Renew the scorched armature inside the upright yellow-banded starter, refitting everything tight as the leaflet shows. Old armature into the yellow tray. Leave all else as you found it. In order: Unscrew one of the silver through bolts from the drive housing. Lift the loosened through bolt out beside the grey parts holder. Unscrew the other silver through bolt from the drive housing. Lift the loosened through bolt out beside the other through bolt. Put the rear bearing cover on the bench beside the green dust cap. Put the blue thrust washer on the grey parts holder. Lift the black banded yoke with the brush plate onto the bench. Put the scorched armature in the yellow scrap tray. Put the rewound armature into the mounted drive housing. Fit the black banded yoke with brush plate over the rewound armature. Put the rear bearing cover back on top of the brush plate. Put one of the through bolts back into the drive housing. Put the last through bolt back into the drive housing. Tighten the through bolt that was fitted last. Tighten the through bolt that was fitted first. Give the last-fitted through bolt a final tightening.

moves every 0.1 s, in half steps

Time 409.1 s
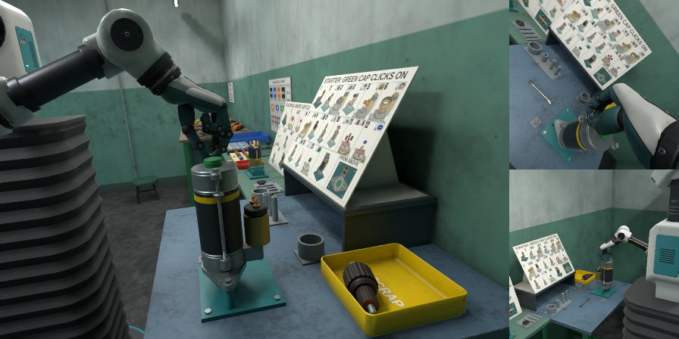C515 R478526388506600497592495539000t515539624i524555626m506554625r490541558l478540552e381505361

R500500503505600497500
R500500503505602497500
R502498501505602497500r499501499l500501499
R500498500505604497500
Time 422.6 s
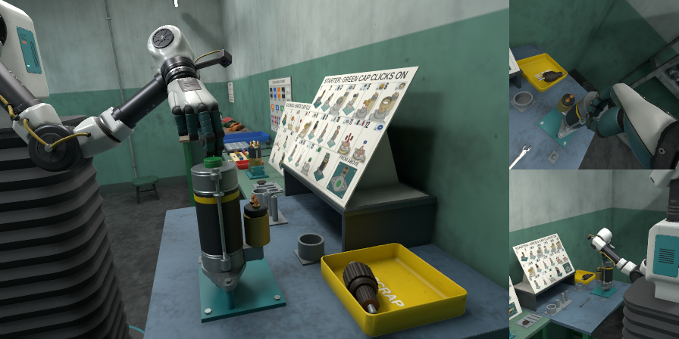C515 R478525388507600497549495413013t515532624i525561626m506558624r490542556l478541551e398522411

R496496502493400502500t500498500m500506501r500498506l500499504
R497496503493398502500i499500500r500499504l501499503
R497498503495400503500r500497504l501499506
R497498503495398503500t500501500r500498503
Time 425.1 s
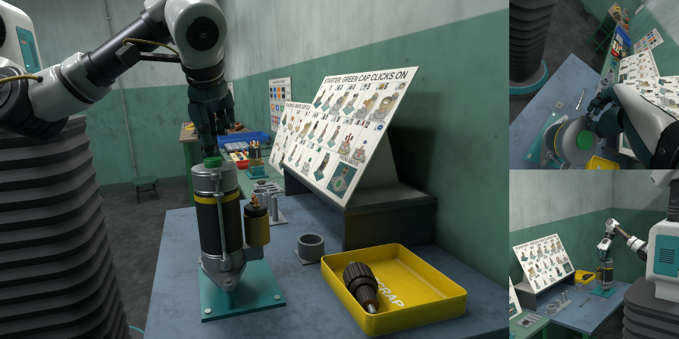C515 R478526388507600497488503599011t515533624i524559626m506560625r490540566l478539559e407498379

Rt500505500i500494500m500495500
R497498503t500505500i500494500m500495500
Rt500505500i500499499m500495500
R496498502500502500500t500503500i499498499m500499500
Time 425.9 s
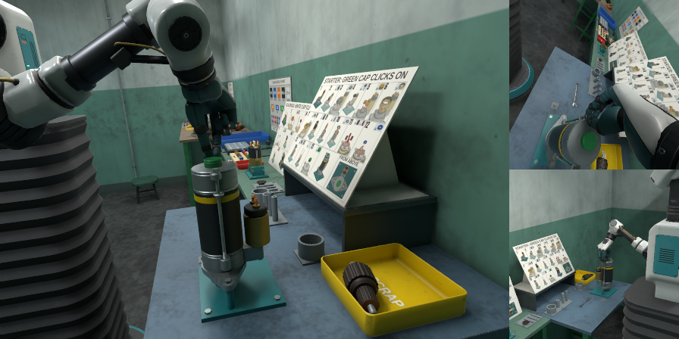C515 R478526388506600497519502598000t514538624i524552625m506555625r490540564l479540558e399501371

R496498502507602495500t503512496i498494498m500495498r500500497
R496498502508598497500r500500497l501500498
R497500503508598497500r500500497l500500498
R497500503507598495500
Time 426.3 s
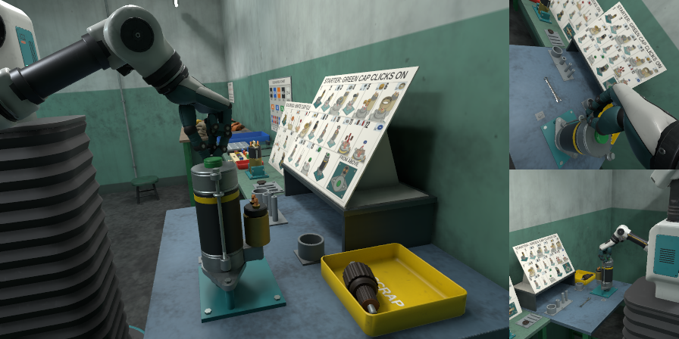C515 R478526388506600497573498568000t515539624i524553626m507555625r490540561l479540555e383503360

R499500504507596495500i498493497m499494497r500501497l500500498
R499500504505598497500
R500498503505602497500r500501498l500501498
R500498503505602497500
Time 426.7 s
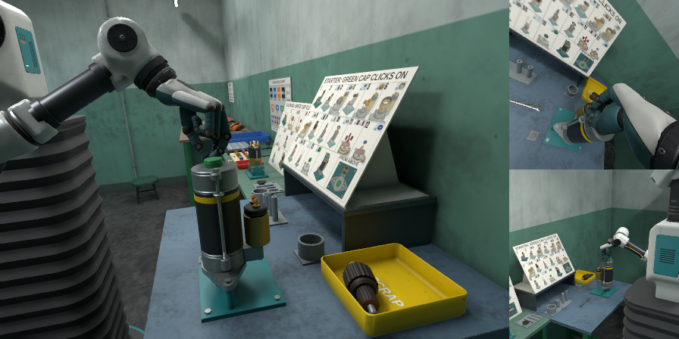C515 R478526388507600498600493495000t515539624i524553626m506554625r490541558l479540553e382517375

R499498502505604497500
R499498502506604500500i498493498m500496498r500501499l500501499
R499498502506608500500
R499498502504608498500
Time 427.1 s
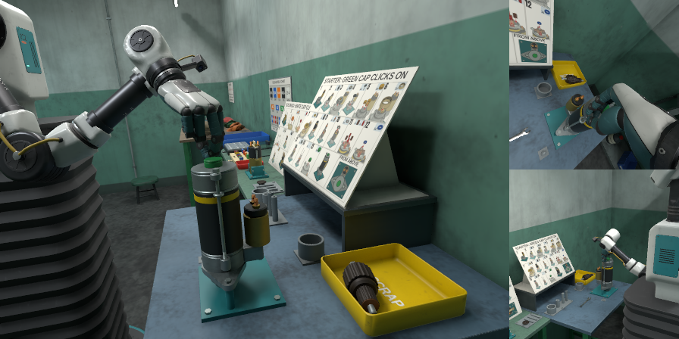C515 R478526388507600498576494435000t515539624i525553626m506553624r490541557l478541552e392524403

R499498502504604498500r499501499
R499498502504588498500
R499498502503568497500
R497498500501536498500
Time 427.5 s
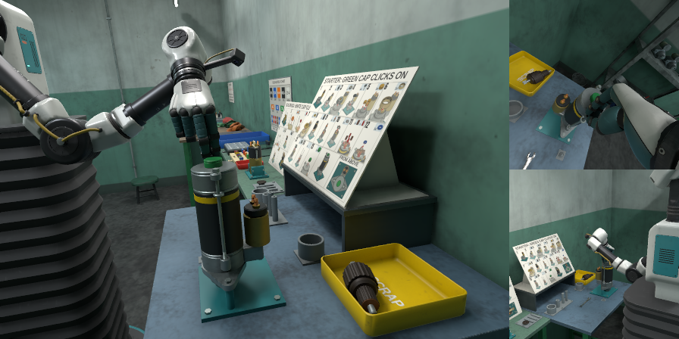C515 R478526389507600497512496401000t515538624i525552626m506553624r490542556l478542551e402519416

hold
hold
R497494500t501508498i498495498m500498500
R499490502500494500500t500502500i500499500m500499500
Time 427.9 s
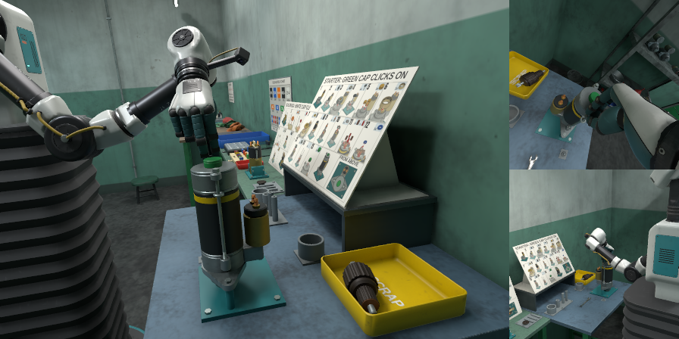C515 R478526389506600497507497400000t515538624i525552626m506553624r490542556l478542551e403518416

R499490502497472500500t500499500i500501500m500502500
R497492500497446500500t500497499i500504500m500504499
R496492502494422500500t500494499i501508499m500507499r500500501l500500501
R496494502493406502500t500493499i500513500m500508500r500500503
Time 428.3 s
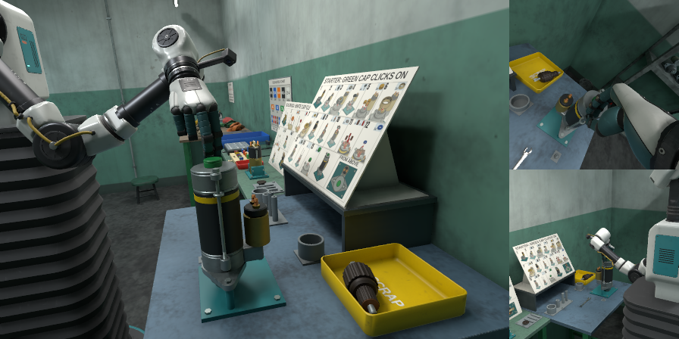C515 R478525388507600497541495409008t515534624i525556626m506557624r490542556l478542552e398522412

R496498502493400502500t500496500i499507499m500505501r500499503l501498505
R497498500493400502500t500499501i499502500r500498507l501499503
R497496500495400503500t500501501
R497496503495400503500r500500504l500500502
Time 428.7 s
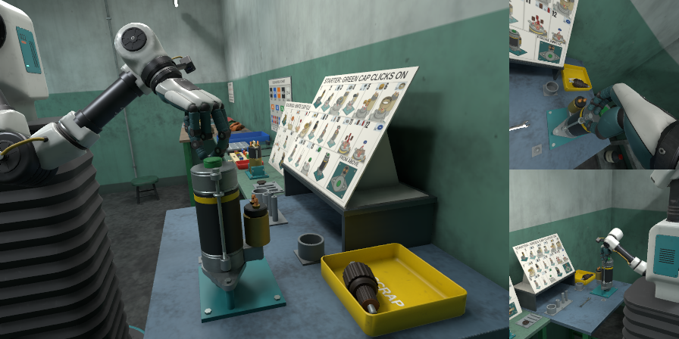C515 R478525388506600496591493460017t515530625i524563626m506563625r490540563l478540555e387523390

R497496503495400503500r500500502
R497498503496400502500r500500502
R497496503497402503500l500500502
R499496502496404505500
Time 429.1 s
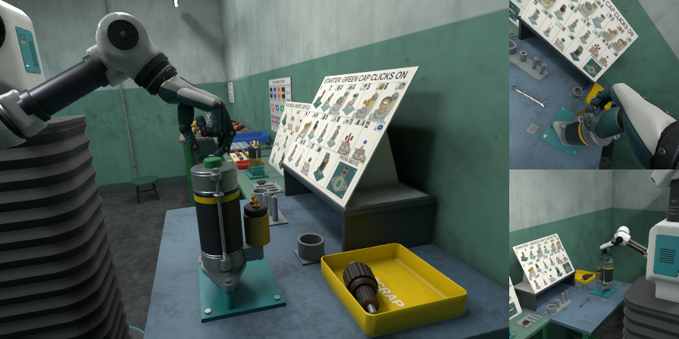C515 R478525388506600496595495532016t515531625i524563626m506562625r490540566l478540558e380508364

R502496501497406503500
R502496501497404503500m500500501
R502496501496404502500l501499501
R502496501495402503500
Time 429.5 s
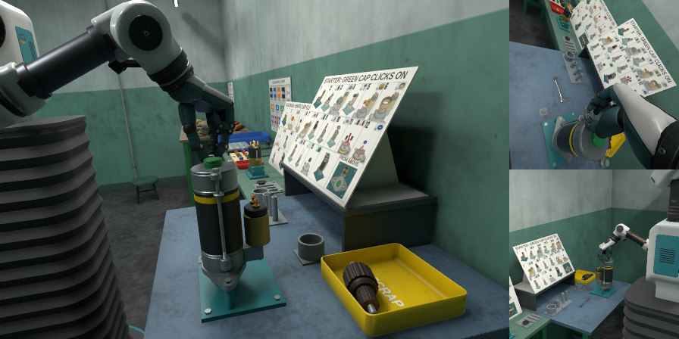C515 R478525388507600497552499585017t515531625i524563626m506563626r490540566l478540559e389501363

R502496501495408503500
R500496503495418503500
R497498503496438502500
R496500502497460503500
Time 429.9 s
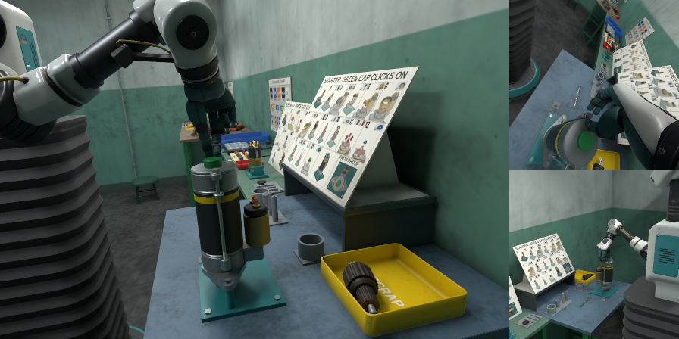C515 R479525388507600498496503600016t515531625i524563626m506563626r490540566l479539559e405499376

R494500500499480502500
hold
hold
R499498502
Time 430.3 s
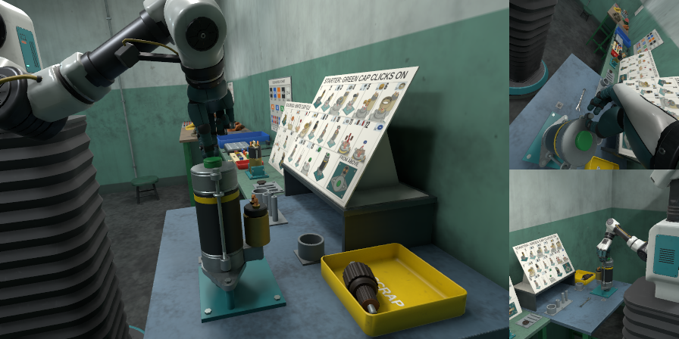C515 R478526388507600498487503599016t515531625i524563626m506563626r490540566l479539559e407498378

hold
Rt500504500i500496500m500496500
Rt500506500i500494500m500494500
Ri499494500m500494500
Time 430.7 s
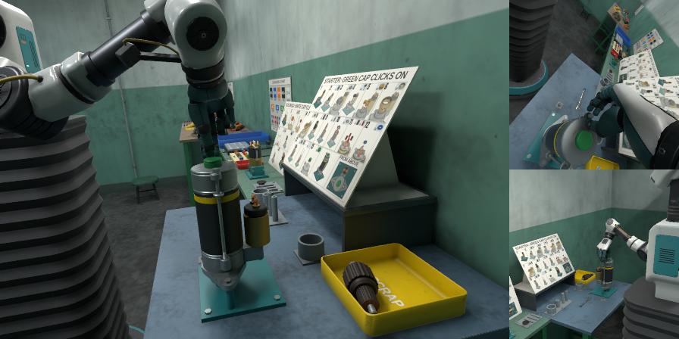C515 R479526388507600498487503599013t515532625i524561626m506560626r490540566l479539559e407498379

Rt500506500i499494500m500494500
Rt500506500i500494500m500494500
Rt500507499i500498499m500499499
Rt500505498i499497498m500498498
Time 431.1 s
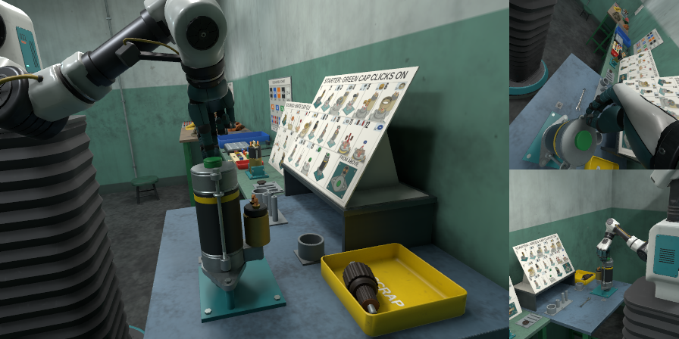C515 R479526388507600498487503599002t515537626i524554626m506555626r490540566l479539559e407498379

Rt501510496i499496498m500496497r500500498l500500499
R497498503500502500500t502513495i499494498m500493497r500500497l501500497
R497498503500522500500
R496498502501550498500r500500497l501501497
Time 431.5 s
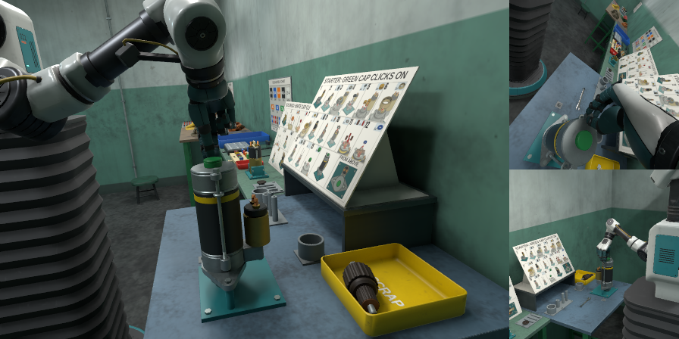C515 R479526388506600497494503600000t515538624i524554625m506554625r490540563l479539557e406499377

R494498500505576497500r500500497
R494498500508594497500l500500498
R496500502508600497500r500500497l500500498
R496500505505600497500
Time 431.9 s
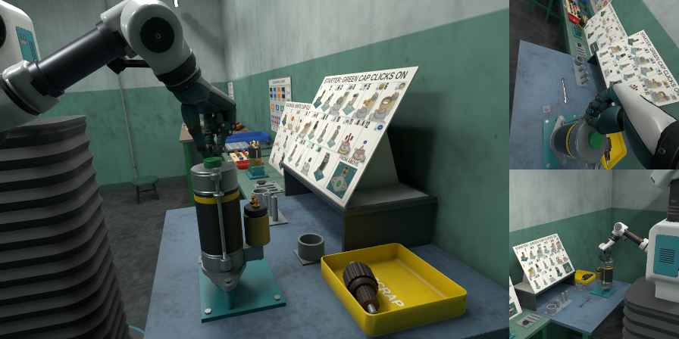C515 R478526388506600497553499585000t515539624i524554625m506553625r490540560l479540554e389501363

R496498505505598497500i498494498r500501497l500501498
R498498506508598497500
R498500506508598497500
R499498504507598495500r500501499l500501498
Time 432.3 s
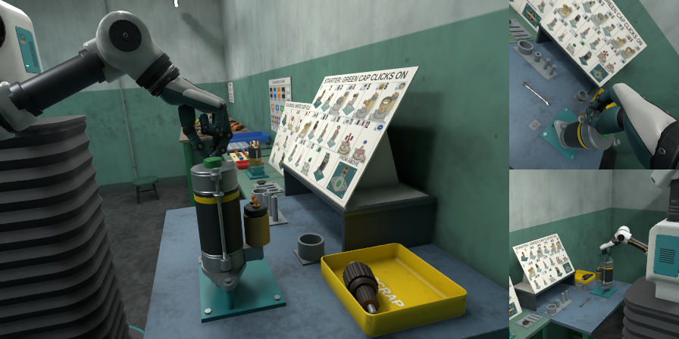C515 R478526388506600498595495530000t515539624i524554626m506553625r490541558l478541552e380508364

R499498504505600497500
R500498503505602497500
R500498503507604498500r500501499
R500498503506604500500
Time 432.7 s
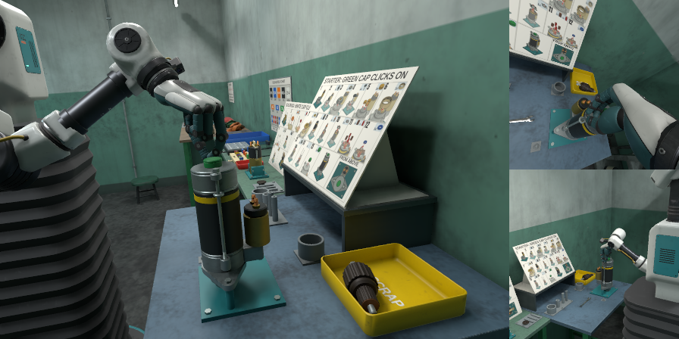C515 R478526388507600498591493458000t516539624i524554626m506553625r490542557l478542551e386523390

R500500503506606500500
R500498503504608498500
R500498503504604498500m500497499r499501499
R499498502504588498500
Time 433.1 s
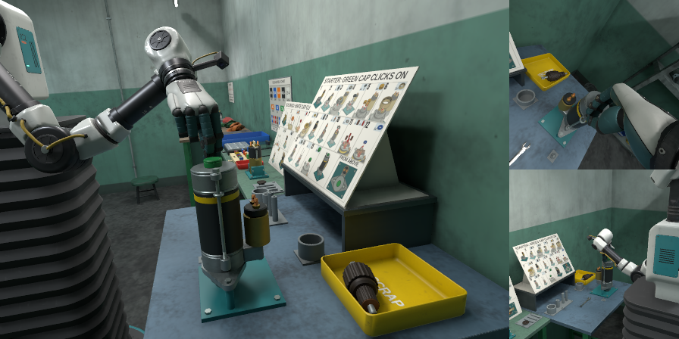C515 R478526389507600498545495411000t516539624i524554626m506553625r490542556l478542551e398522412

R499498502504568498500
R499498502501538498500
hold
hold
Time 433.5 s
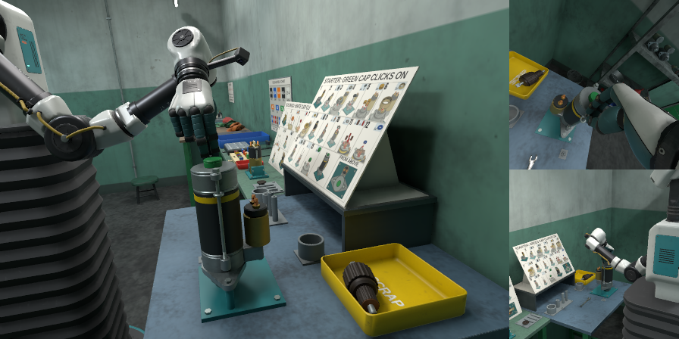C515 R478526389507600497507497400000t516538624i524554626m506553625r489543556l478542550e403518416

R499494502500498500500t500511496m500498499
R499490502500492500500t500505499i499497499m500499500
R499490502497472500500t500499500i500501500m500501500
R498492499497446500500t500497500i500502500m500502500
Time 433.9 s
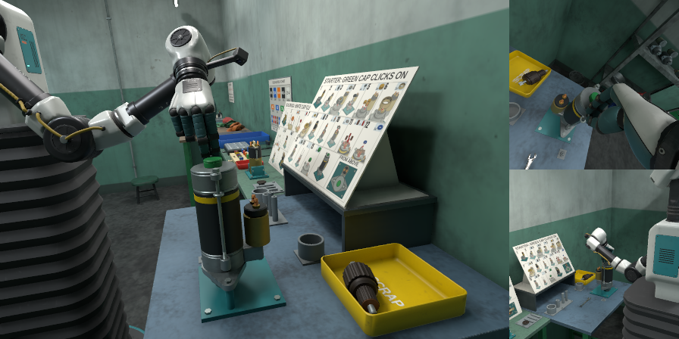C515 R478526389506600497516496401001t516538625i524555626m506553625r489543556l478542550e402519416

R497492500494422500500t500496500i500504500m500505500
R497494500494406500500t500493500i500508500m500508500r500499502l500499501
R496496502493402502500i500506500m500509500r500498506l501498505
R496496502493398502500t499498500m500504500r500499504l500499504
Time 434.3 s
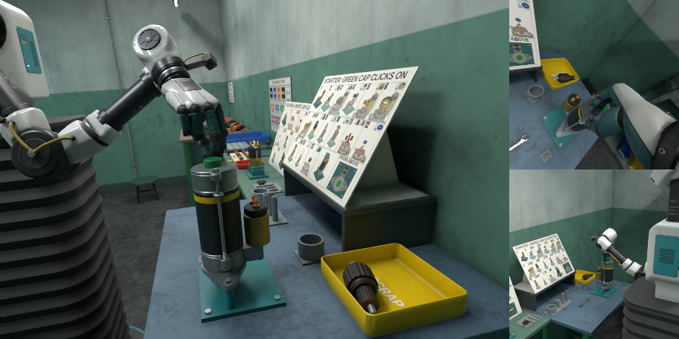C515 R478525388506600497571493430016t516531625i524562626m506562625r490541558l478540552e392524403

R496496502493398502500r501497504l500500504
R497496500495400503500i499500500r500499505l501499504
R497498503495400503500l501499504
R497498503495400503500r500501503
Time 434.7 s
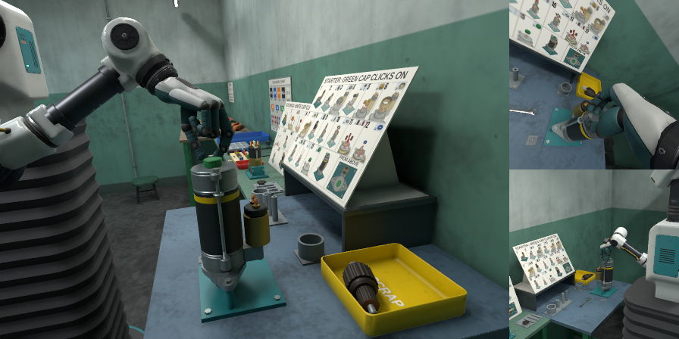C515 R478525388507600496600493497016t515531625i524562626m506562625r490540564l479539558e382517375

R497496503497402503500
R499496502497404503500r500500501l500500501
R500496500496406505500
R501496498495404503500
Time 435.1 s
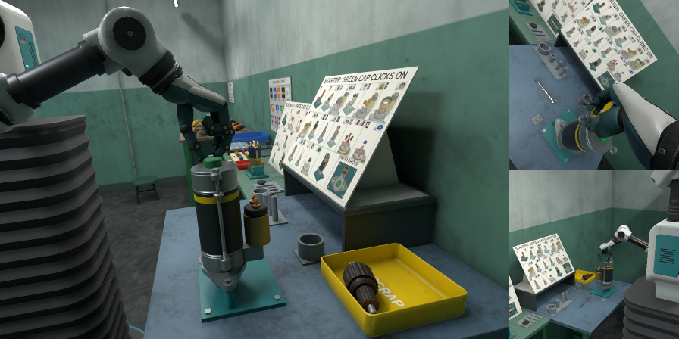C515 R478525388506600496578498562016t515531625i523562626m506562625r490540566l478539560e383503361

R503496500496404502500
R502496501495402503500
R500496503495408503500
R500496503495416503500
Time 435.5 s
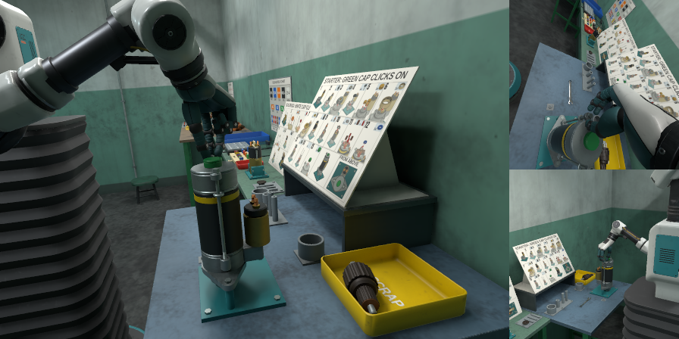C515 R478525388507600497521502598016t515531625i523562626m506562625r490540566l478539560e398501370

R497498503497438503500
R496502502497462503500
R494502500497482500500
R496498502497494500500
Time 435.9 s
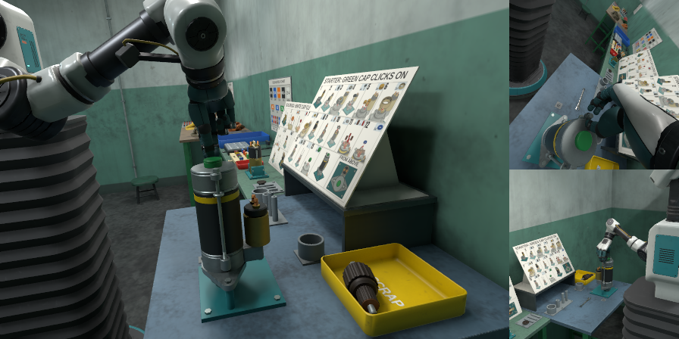C515 R479526388507600498488503599016t515531625i523562626m506562625r490540566l478539560e407499378

hold
hold
Rt501505500i500495500m500497501
Rt501506500i500494500m500496501
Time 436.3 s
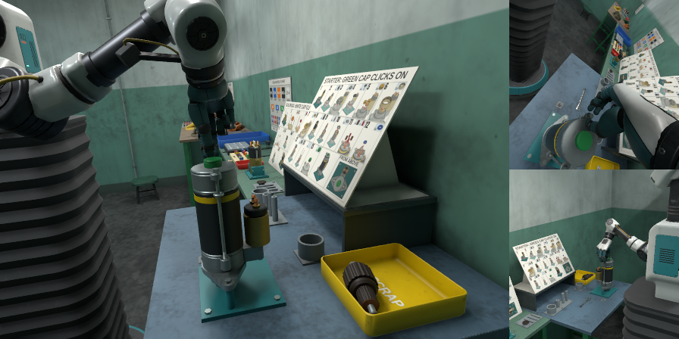C515 R478526388507600497488504599015t515532625i523561626m506562625r490540566l478539560e407499379

Rt500506500i500493500m500495500
Rt500507499i500493499m500494499
Rt500506499i500494499m500494499
Rt500502500m500497500
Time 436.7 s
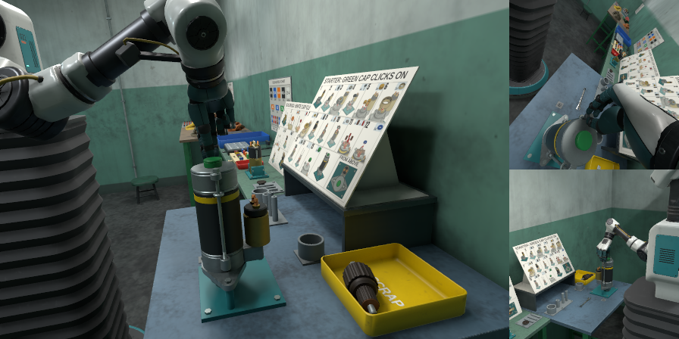C515 R478526388507600497488504599003t515537625i524554626m506556626r490540566l478539560e407499379

Rt501506498i499498499m500499499
Rt501511496i499497498m500497497r500500498l501500498
Rt501514495i499495498m500496497r500500497
R497498503501522498500r500500497l501500497
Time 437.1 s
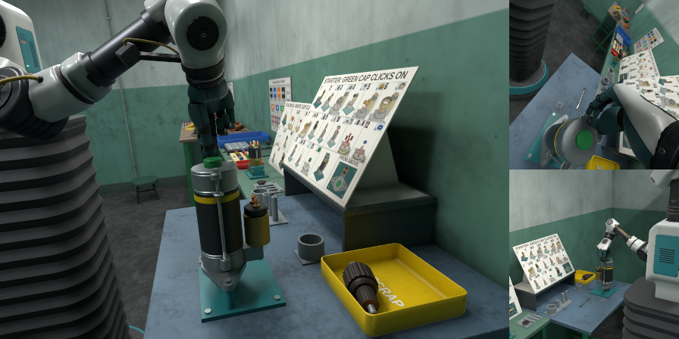C515 R479526388506600497489504599001t515538624i524553625m506555625r490540564l479539558e407499379

R497498503504550498500r500500497
R496498502505576497500i498495498r500500497l501500498
R496498502505594497500t503512496r500500497l501500498
R497498503508600497500
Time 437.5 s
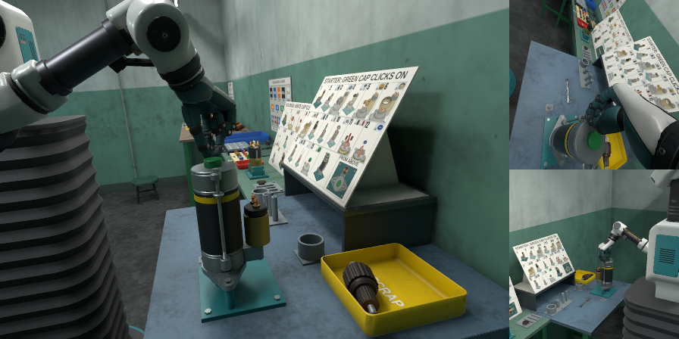C515 R478526388506600496537501593000t514539624i524553625m507556625r490540561l479539555e394502367

R497498503508600497500t503511497m499494498r500501497l500500498
R499498504507598495500
R499498504507596495500t503510497r500501498l500500498
R499498504507598495500
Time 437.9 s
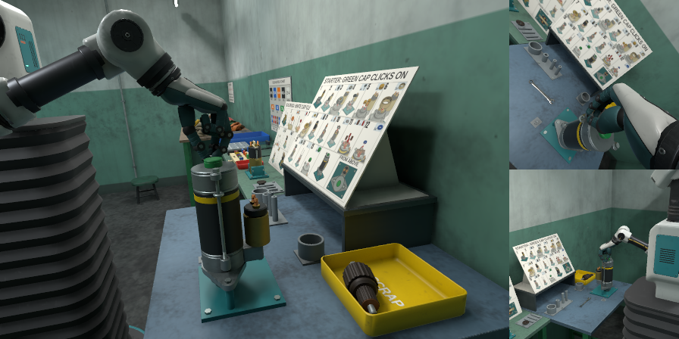C515 R478526388506600498592495538000t515540624i524553625m506555625r490541558l479539553e381505361

R502498504505600497500r500501498l500501499
R502498504505600497500
R500498503505600497500
R502498501505602497500t502511496i498494498m500496498r499501499l500501499
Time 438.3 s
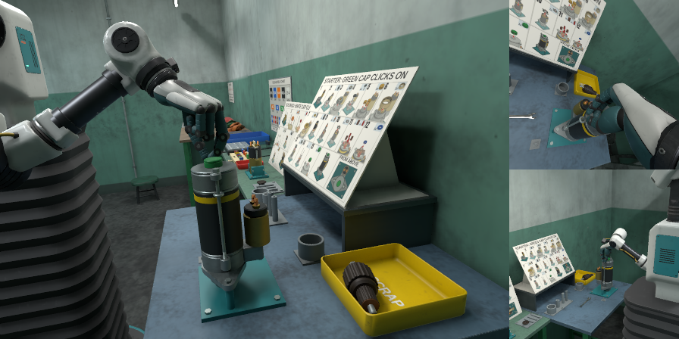C515 R478526388507600498594493467000t515539624i524554625m506554625r490541557l478540552e383521383

R502498501504604498500
R500498500506606500500
R500498500506606500500
R500498500506602500500
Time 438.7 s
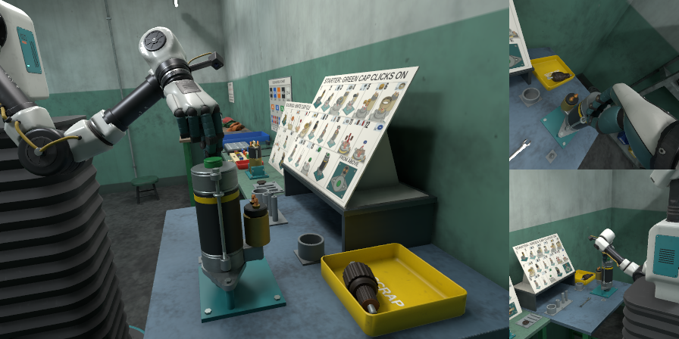C515 R478526389507600498545495411000t515539624i523553626m506554624r490542556l478541551e395523408

R499498502503588500500m500498499r500501500l500501500
R497498500503566500500
R497498500502536501500
hold
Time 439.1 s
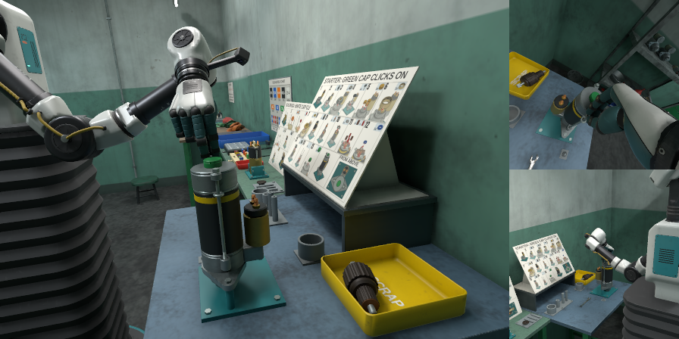C515 R479526389507600497507497400000t515539624i523553625m506554624r490543556l478542551e403518416

hold
R497494500500498500500t501510496i499495498
R497490500500492500500t501505499i500498499m500499500
R497490500499470502500t500499500i500501500m500501500
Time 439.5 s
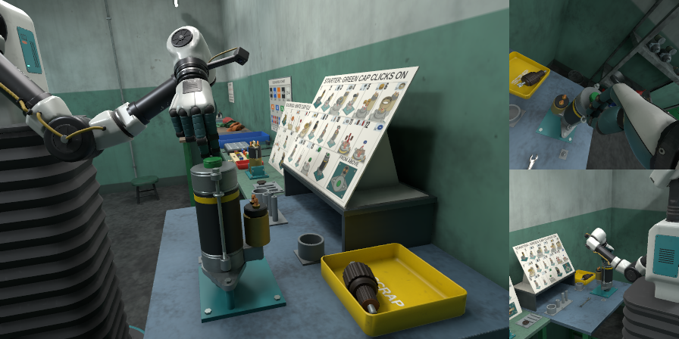C515 R479526389507600497509497400001t515538624i524553625m506554625r490543556l478542551e403518416

R497490500496444502500t500497500i500502500m500502500
R497492500493422502500t500496500i500504500m500504500
R496496502493408502500t500494500i500508500m500507500r500498502l500499501
R496498502495400503500m500505500r500497504l501498505
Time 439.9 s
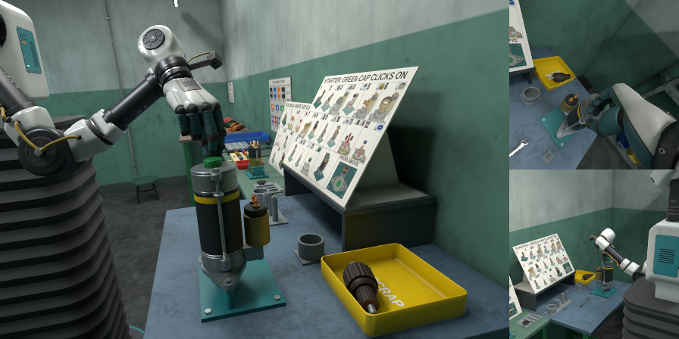C515 R478525388507600497564493423013t515532625i524560625m506560625r490541557l478541552e395523408

R496498502495398503500t500498500r500498506l501499503
R499496502493398502500l501499505
R497496503493400502500r500500502l500500503
R497496503495398503500r500500502l500500502
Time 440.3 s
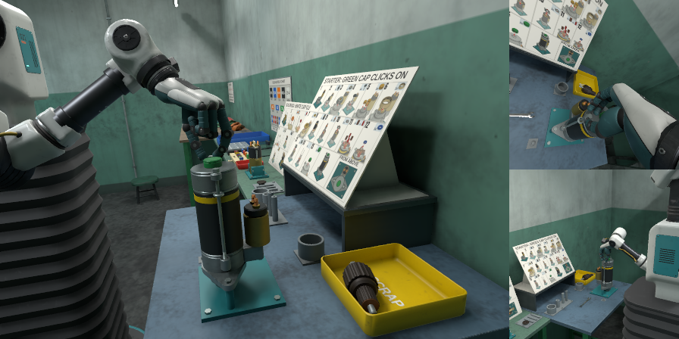C515 R478525388507600496599493487016t515531625i524562626m506562625r490540562l478540557e384521383

R497498503496400505500r500500502l500500502
R497496503496400505500m501501501r500500502
R499496502497402503500r500500502
R502496501497406503500r500500502l501499501
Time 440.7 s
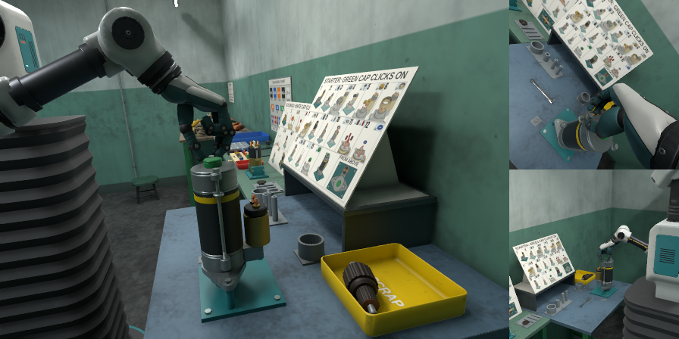C515 R478525388506600496587497549016t515531625i524562626m507562626r490540565l478540559e381505362

R502496501496406502500
R502496501496404502500
R502496501495400503500
R500496503495408503500
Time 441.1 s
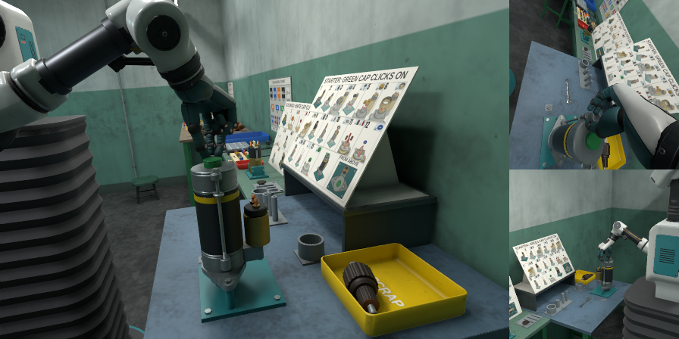C515 R479525388507600497528501596016t515531625i524562626m507563626r490540566l479539560e394501367

R499496504495418503500
R497498503497438503500
R496502502497462503500
R494502500497482500500
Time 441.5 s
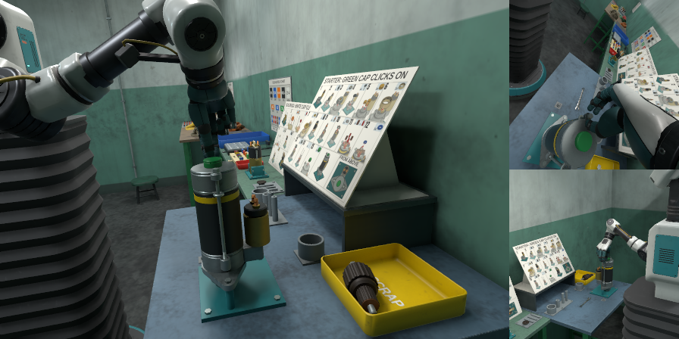C515 R479526388507600498489503599016t515531625i524562626m507563626r490540566l479539560e407499378

R497498500497494500500
R497498500
hold
Rt500504500i500496500m500495500
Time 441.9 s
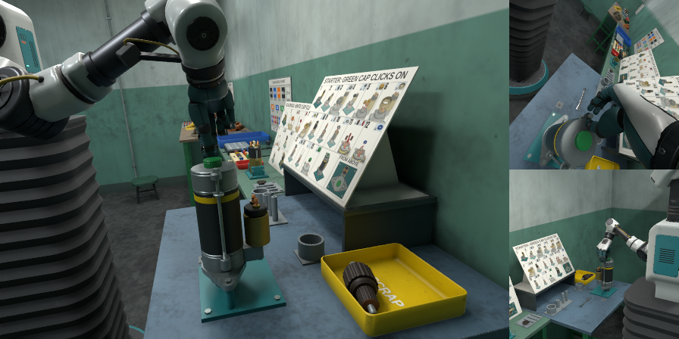C515 R479526388507600497487504599015t515532624i524562626m507562626r490540566l479539560e408499379

Rt500505500i500494500m500494500
Rt500506500i500494500m500494500
Rt500506500i500494500m500494500
Rt501506499i500494499m500498499
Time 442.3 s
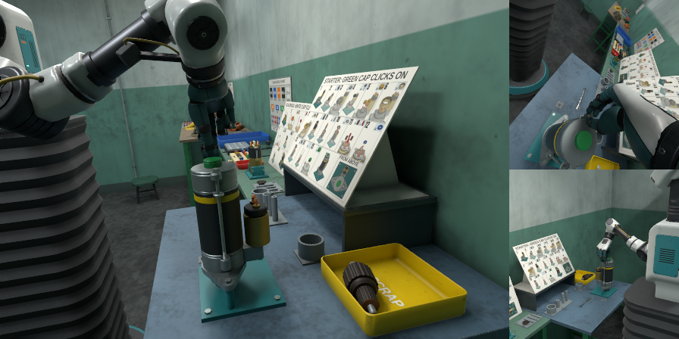C515 R479526388507600497487504599004t515536625i524555626m507556627r490540566l479539560e408498379

Rt501504500i500496500m499497499
Rt501507498i499498499m499496498r500500499l500500499
Rt501511496i498497498m499494497r500500497l500500497
R497500503500502500500t502513495i498495497m500494497
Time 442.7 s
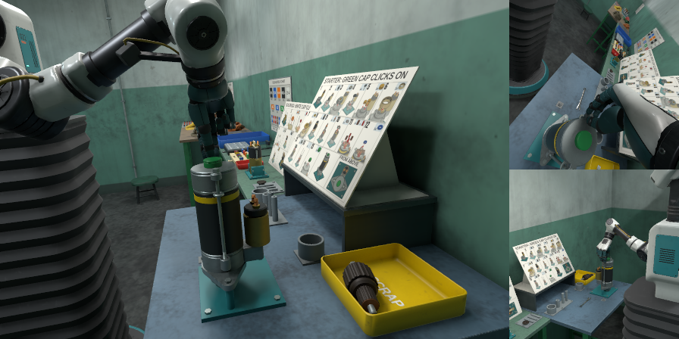C515 R479526388506600497488504599001t514538625i524554625m506554625r490540564l479539558e408498379

R497500503503522500500r500500497l501500497
R497498503504548498500i499494498m500494498r500500497
R496500502505576497500t502512496l501501498
R496500502507596495500r500500497l500501498
